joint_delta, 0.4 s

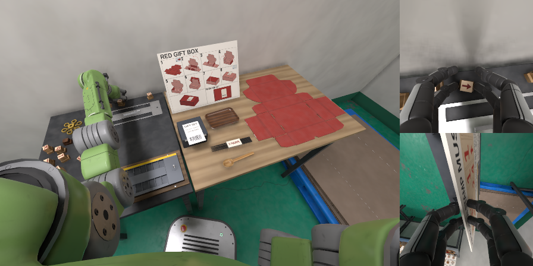R joints 101 -10 89 56 123 153 -13, 22 -667 1003, 5 -37 -93, 85 50 -16, 0, tips 18 -7 145, 18 7 146, -18 7 146, -18 -6 146. L joints 33 34 47 16 30 -76 96, 689 557 862, 51 18 -84, 33 -94 0, 30, tips 18 23 147, 18 -23 147, -18 -23 147, -18 23 147. Torso joints 617. Base. Head 8 55. Camera 104 9 1453, 57 8 -82, 14 -99 0

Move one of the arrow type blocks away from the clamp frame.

R499498503501498500499501t500523486i500464475m501465478r500538470 L500501499500500500499485t500493499i500508499m500508499r500492499 B500500500
